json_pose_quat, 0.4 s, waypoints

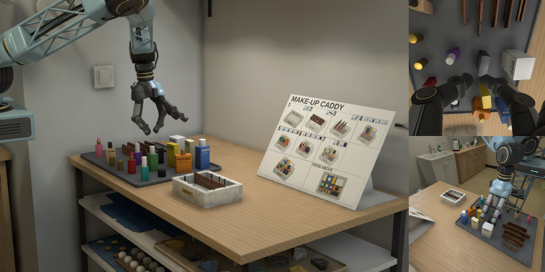R 621 68 136, 9 0 -100, 99 9 9, 11, tips 0 -18 176, 30 125 157, 0 16 178, -30 125 157. Camera -156 -1680 544, 48 85 -22, 87 -50 -1
{"arm": {"position": [0.621, 0.068, 0.136], "rotation": [0.036, 0.676, 0.736, 0.031], "gripper": 0.011, "thumb": [0.000, -0.018, 0.176], "index": [0.030, 0.125, 0.157], "middle": [0.000, 0.016, 0.178], "ring": [-0.030, 0.125, 0.157]}}

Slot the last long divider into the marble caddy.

{"arm": {"position": [0.619, 0.185, 0.126], "rotation": [0.033, 0.674, 0.738, 0.031], "index": [0.030, 0.124, 0.157], "ring": [-0.030, 0.124, 0.157]}}
